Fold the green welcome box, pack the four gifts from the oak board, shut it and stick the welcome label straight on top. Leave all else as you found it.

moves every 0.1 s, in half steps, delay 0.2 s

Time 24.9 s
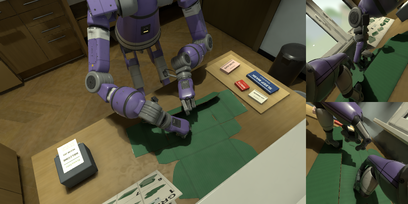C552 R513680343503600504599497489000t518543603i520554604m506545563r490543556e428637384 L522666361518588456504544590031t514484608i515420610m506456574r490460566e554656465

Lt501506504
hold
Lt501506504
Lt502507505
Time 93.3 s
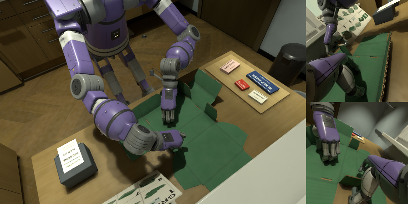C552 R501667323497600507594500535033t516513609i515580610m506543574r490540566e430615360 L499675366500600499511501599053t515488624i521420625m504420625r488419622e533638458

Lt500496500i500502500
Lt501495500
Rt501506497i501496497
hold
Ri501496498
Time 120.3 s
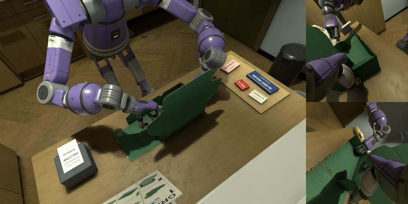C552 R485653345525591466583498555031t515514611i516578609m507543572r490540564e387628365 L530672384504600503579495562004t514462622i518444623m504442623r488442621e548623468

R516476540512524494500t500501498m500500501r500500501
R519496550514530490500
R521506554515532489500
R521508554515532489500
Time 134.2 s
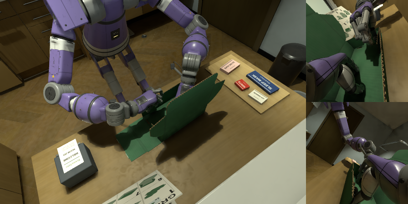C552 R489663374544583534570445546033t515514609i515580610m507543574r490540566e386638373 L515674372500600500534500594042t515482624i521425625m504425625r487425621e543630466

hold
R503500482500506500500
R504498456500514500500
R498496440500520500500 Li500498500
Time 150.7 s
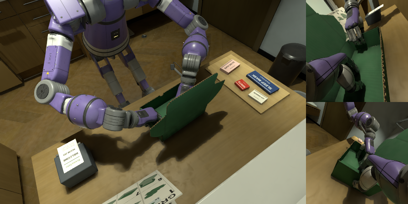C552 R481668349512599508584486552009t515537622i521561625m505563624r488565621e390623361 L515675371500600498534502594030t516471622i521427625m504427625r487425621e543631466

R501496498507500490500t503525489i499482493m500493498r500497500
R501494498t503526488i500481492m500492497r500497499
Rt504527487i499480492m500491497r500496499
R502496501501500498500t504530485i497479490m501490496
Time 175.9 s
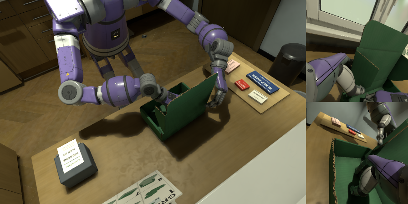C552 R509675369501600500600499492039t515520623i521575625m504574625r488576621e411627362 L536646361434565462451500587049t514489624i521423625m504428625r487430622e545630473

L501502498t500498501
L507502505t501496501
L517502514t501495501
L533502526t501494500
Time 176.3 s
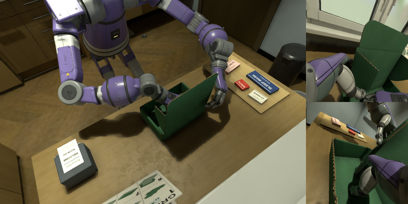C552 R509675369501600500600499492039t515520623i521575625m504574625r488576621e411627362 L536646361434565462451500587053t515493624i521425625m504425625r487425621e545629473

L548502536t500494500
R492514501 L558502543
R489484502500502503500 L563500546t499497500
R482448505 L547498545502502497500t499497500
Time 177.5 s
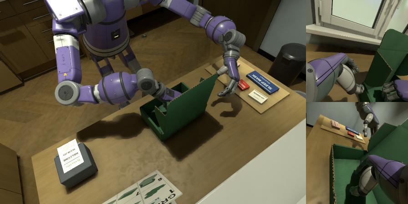C552 R507668370500600500600500491041t515518624i521575625m504575625r488576621e409625361 L552645374434566463451500587042t515482624i521425625m504425625r487425621e548626484

L501502498
hold
hold
hold
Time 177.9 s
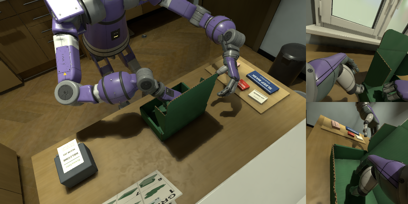C552 R507668370500600500600500491041t515518624i521575625m504575625r488576621e409625361 L551645374434566463451500587042t515482624i521425625m504425625r487425621e548626484

R489470505 L497496515505502493500
R476438510498500499500 L491488533508504486500
R459418513 L487480550511508478500
R447416516500502500500 L484478557514512473500
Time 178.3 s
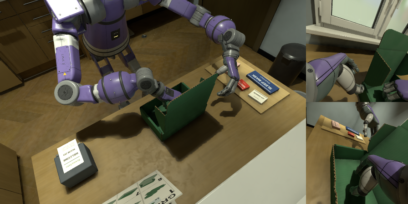C552 R505664370500600500600500491041t515518624i521575625m504575625r488576621e407623360 L551645376436569465452500588042t515482624i521425625m504425625r487425621e549624487

R438418512e453458479 L484478562516512470500
R433426504503502500500e445456481 L482478561515512469500
R426440487504506498500 L483478559513512470500
R420456468507512497500 L484480555514512473500
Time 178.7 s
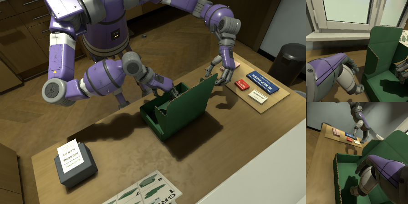C552 R496649373501600499600499490041t515518624i521575625m504575625r488576621e400618357 L549641387447581475458501591042t515482624i521425625m504425625r487425621e552618494

R414470452508516496500 L488484541511510481500
R410478444509516494500 L492490526506506487500
R410484444507510493500 L496496512
R408486447505504493500 L498500503503502500500
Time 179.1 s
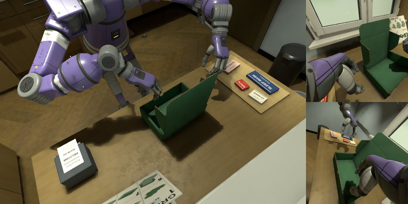C552 R477638366504600504598496481041t515518624i521575625m504575625r488576621e376608358 L546637399464592486465500594042t515482624i521425625m504425625r487425621e554610502

R404486452501494496500 L500500500
R401486457497486493500
R400488462496480492500
R397488462495478494500
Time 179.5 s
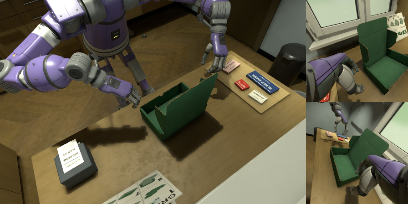C552 R458635356509599506598492481041t515518624i521575625m504575625r488576621e353595368 L546637400465593488466499594042t515482624i521425625m504425625r487425621e554609502

R399488463495478494500
R398488460495478494500
R405488465495478494500e471456545
R413488468495478494500e476474537
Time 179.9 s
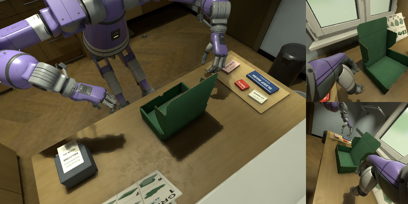C552 R439633349513599503599487495042t515518624i521575625m504575625r488576621e342581378 L546637400464593488466499594042t515482624i521425625m504425625r487425621e554609502

R432490474496484495500
R455496483498488499500
R480500493
R494500498
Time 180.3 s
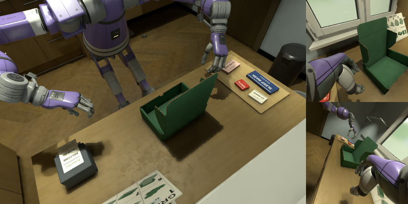C552 R421630342518598502598482509042t515518624i521575625m504575625r488576621e338574386 L546637400465593488466499594042t515482624i521425625m504425625r487425621e554609502

hold
R500500500500500500500
hold
hold
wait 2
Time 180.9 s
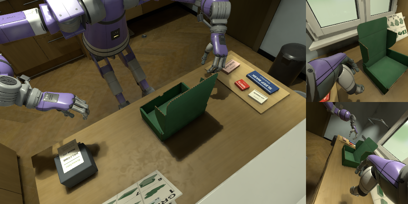C552 R418630341517598502598482511042t515518624i521575625m504575625r488576621e337573387 L546637400465593488466499594042t515482624i521425625m504425625r487425621e554609502

R500500503 L499500502
R500498503
L499500502
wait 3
B501504495
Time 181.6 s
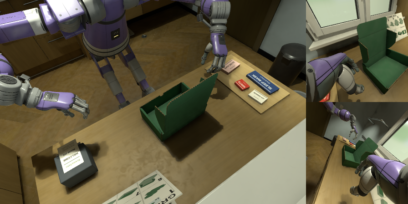C552 R418630342517598502598482511042t515518624i521575625m504575625r488576622e337573387 L545637400465593488466499594042t515482624i521425625m504425625r487425621e554609503

B502510486
L502500501 B503518476
B504525468
B505530462
B506533458
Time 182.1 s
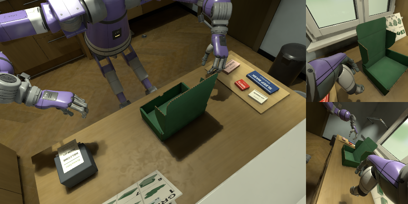C552 R417630343518598501598482508042t515518624i521575625m504575625r488576621e338573392 L546637398464593490470499595042t515482624i521425625m504425625r487425621e558609500

B507534456
R500500500 B507533457
B506531459
B505526465
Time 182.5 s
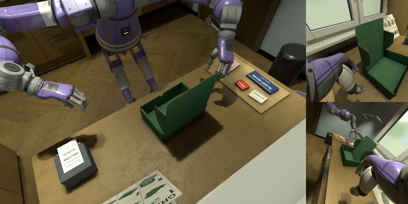C552 R415630352518598499598482496042t515518624i521575625m504575625r488576621e342573409 L549637391463593494481499598042t515482624i521425625m504425625r487425621e573609490

B503521472
B502514481
B501507491
hold
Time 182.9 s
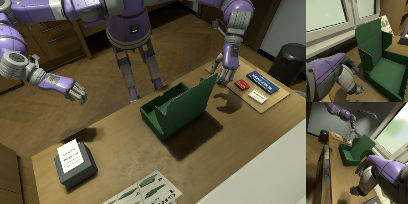C552 R413630360517598497597483485042t515518624i521575625m504575625r488576621e347573426 L551637383463593498492499600042t515482624i521425625m504425625r487425621e586609479

hold
hold
hold
hold
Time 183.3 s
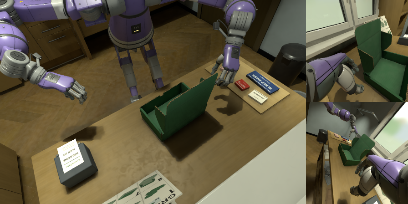C552 R412630360517598497597482484042t515518624i521575625m504575625r488576621e347573426 L551637382463593498493499600042t515482624i521425625m504425625r487425621e587609478

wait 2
Li500499501
Lt500505501i500493502m500496501r501503499
Lt500515502i501485502m501487502r501520490
Lt500525500i502476500m502477501r502534469
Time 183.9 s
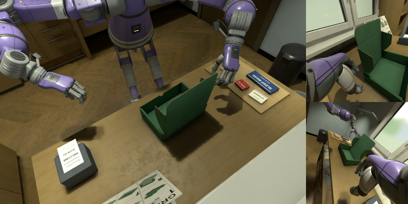C552 R413630360517598497597482484042t515518624i521575625m504575625r488576621e347573426 L551637382463593498493499600044t515483624i521423626m504424625r487425621e587609478

Lt500524497i502477497m502474499r502530452
Lt500516497r502515459
Li501494498r501503479
Lr501501493
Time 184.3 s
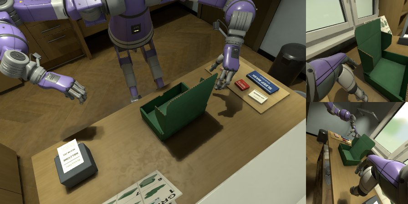C552 R413630360517598497597482484042t515518624i521575625m504575625r488576621e347573426 L551637382463593498493499600096t515509624i523399626m506397626r490461575e587609478

Lm500499500r500499496
hold
B497499500
B489497500
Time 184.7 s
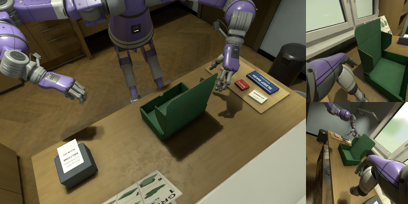C552 R413630360517598497597482484042t515518624i521575625m504575625r488576621e347573426 L551637382463593498493499600096t515512623i524396625m506394625r490460567e587609478

B479494500
B475493500
B483495500
hold
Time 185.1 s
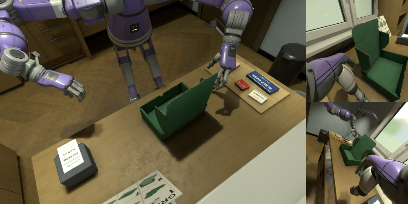C552 R408630366517598497597482484042t515518624i521575625m504575625r488576621e343573432 L547637388463593498493499600096t515512623i524396625m506394625r490460566e583609484

hold
hold
hold
hold
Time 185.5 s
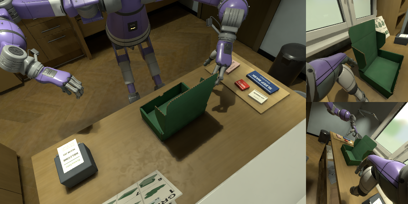C552 R408630367517598497597483484042t515518624i521575625m504575625r488576621e342573433 L546637389462593498493499600096t515512623i524396625m506394625r490460566e582609485

hold
hold
L519504504496508495500t500496501i500504500m500505500
L539508510494518488500t500490501i500510500m500510500
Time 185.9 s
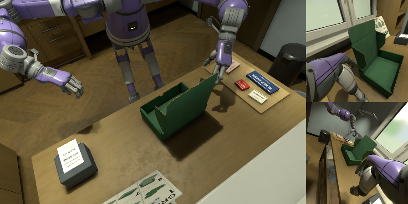C552 R408630367517598497597483484042t515518624i521575625m504575625r488576621e342573433 L546637389463593498493499600096t515512623i524396625m506394625r490460566e582609485

L556512515492524484500t500494502i500503501m500504501
L560516515490528483500t500482503i500508500m500509500r500500498
L565516516489530480500t500496500i500499499m500503500r500500499
L565516516489530480500t500500499i500501499m500504500
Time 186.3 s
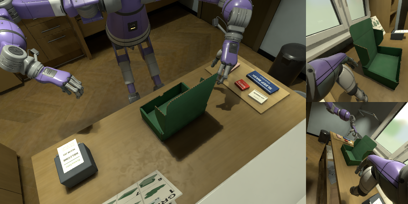C552 R408630367517598497597482484042t515518624i521575625m504575625r488576621e342573433 L555639391470595498506504600089t515505625i524402626m506401626r490460566e582607488

L566516517489530480500t500505498i500499499m500501500r500500501
L566518517489530480500t500492501i500505501m500507500r500500499
L566516517488530479500t501474500i499513501m500514498r500500497
L565516519489530480500t500497500i500501500m500501500r500500501
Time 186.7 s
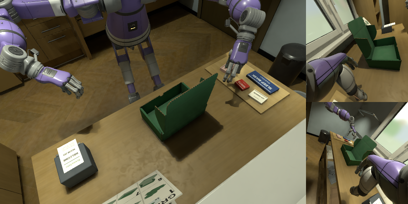C552 R408630367517598497597482484042t515518624i521575625m504575625r488576621e342573433 L571643395485599495532510594078t515500625i523406626m506407626r490460566e583605493

L567516520491532479500t500509498i500496499m500494500r500500502
L566518517491532479500
L565518516489530480500
L566516517489530480500t500503500
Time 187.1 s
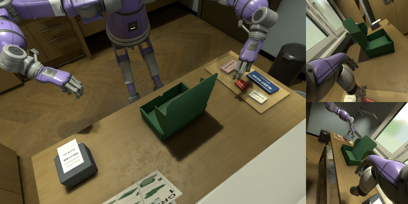C552 R408630367517598497597482484042t515518624i521575625m504575625r488576621e342573433 L583646398496599490551511585073t515495625i523408626m506408625r490460566e583605493

L567516520488530479500
L565518519488530479500
L566518517491530479500
L566518517491530479500
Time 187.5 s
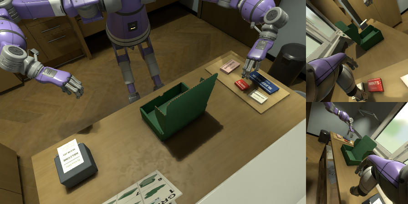C552 R408630367517598497597482484042t515518624i521575625m504575625r488576621e342573433 L597649402506598481569510571080t515501624i523406626m506406625r490459566e582607492

L562516516491528481500
L557514516491526481500
L545512512493520485500
L530508509495514489500
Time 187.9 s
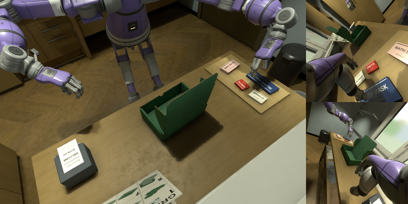C552 R408630367517598497597482484042t515518624i521575625m504575625r488576621e342573433 L613653405515594470585503553080t515501624i523406626m506406625r490459566e582609485

L515504503
hold
hold
hold
